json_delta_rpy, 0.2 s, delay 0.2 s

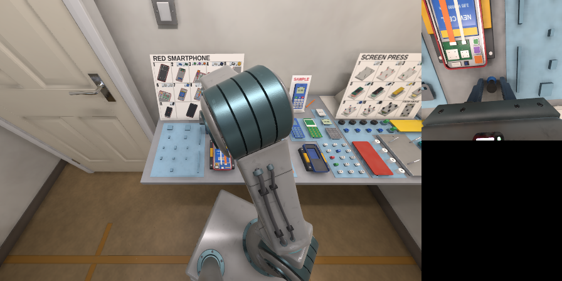R 382 365 12, 0 0 -100, -43 90 0, 36. Base. Head 26 55. Camera -12 182 552, 52 25 -82, 44 -90 0

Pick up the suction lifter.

{"arm": {"position": {"x": 0.2, "y": 0.1, "z": 6.1}, "grip": 0.00}}
